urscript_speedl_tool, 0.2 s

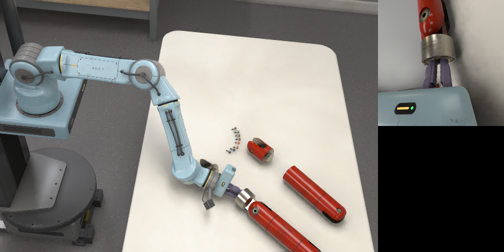R 244 1289 877, 91 24 -34, -33 91 -25, 7. Base. Camera 1317, 5 74 67, 100 -6 0

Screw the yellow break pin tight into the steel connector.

speedl(in_tool([-0.005, 0.004, -0.007, 0.03, -0.05, 0.03]), a=5)
rq_move(192)
set_base([0.000, 0.000, 0.00])
